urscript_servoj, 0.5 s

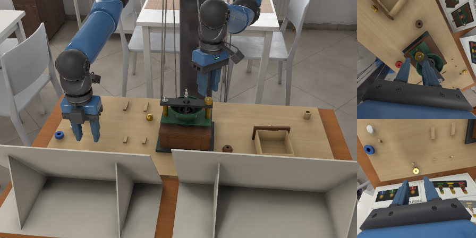R joints 5 43 44 0 -87 -5, 665 -268 124, 0 0 -100, 0 100 0, 39. L joints -20 18 98 0 -114 -119, 512 57 196, 5 -2 -100, 65 -76 5, 33. Torso joints 800. Base. Camera 1393 53 787, -78 -7 -63, -9 100 0
servoj([0.0886, 0.7444, 0.7705, 0.0006, -1.5165, -0.0891]) # right
rq_move(150) # right
servoj([-0.3498, 0.3155, 1.7168, 0.0068, -1.9817, -2.0766]) # left
rq_move(164) # left
set_torso([0.800])
set_base([0.000, 0.000, 0.0000])

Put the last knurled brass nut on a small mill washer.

servoj([0.0886, 0.7438, 0.7718, 0.0006, -1.5170, -0.0892]) # right
servoj([-0.3758, 0.2439, 1.8191, 0.0040, -1.9732, -1.3468]) # left
rq_move(105) # left
set_base([0.000, 0.000, 0.0002])
